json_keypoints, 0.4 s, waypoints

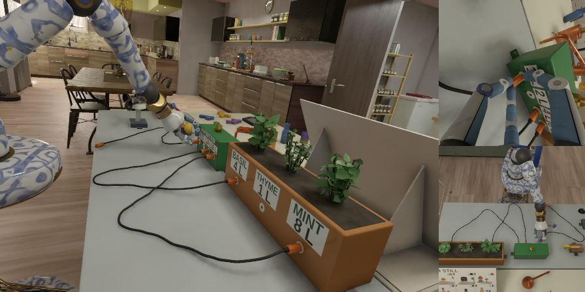R 622 264 54, 66 23 -72, 62 -71 34, 20, tips 0 -7 149, 28 16 147, -14 7 147. Base. Camera 487 -694 376, 25 91 -33, 97 -22 11
{"arm": {"points": [543.2, 237.0, 139.7, 610.1, 278.6, 47.0, 634.8, 250.0, 60.8], "thumb": [0.0, -6.9, 148.6], "index": [27.9, 16.0, 146.9], "middle": [-13.8, 6.7, 147.4]}, "base": [0.0, 0.0, 0.000]}

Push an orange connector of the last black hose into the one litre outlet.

{"arm": {"points": [557.6, 234.3, 139.6, 630.5, 269.7, 50.3, 645.2, 252.4, 58.8], "thumb": [0.0, 3.4, 143.9], "index": [27.8, 16.3, 147.1], "middle": [-5.0, 1.3, 143.1]}, "base": [-0.1, 0.0, 0.000]}
